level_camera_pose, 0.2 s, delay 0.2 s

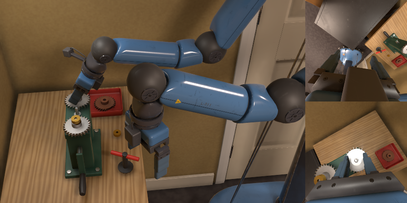R -236 917 996, -47 88 11, 22 0 98, 41. L -8 752 611, 0 100 0, -58 0 81, 94. Base. Camera 1142, 0 69 73, 100 -1 0
R441729499453588511522500598041 L498688403500600500442500581094 B500500500

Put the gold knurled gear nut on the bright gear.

R442722500454588510523500597041
